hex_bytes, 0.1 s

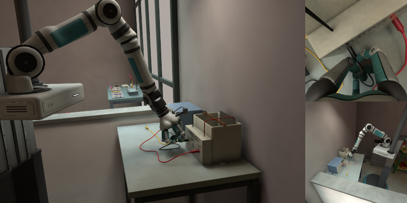R 114 418 1059, 50 85 -14, -85 45 -28, 39, tips 0 28 100, 9 1 132, 16 22 108, -16 22 108, -9 2 132. Base. Camera 464, -1 20 98, 100 5 0

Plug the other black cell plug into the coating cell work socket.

7FB7E47CE8017F97F3C0C8007EC8588417DC7C48008008008008008007BF7DD7C5800800800
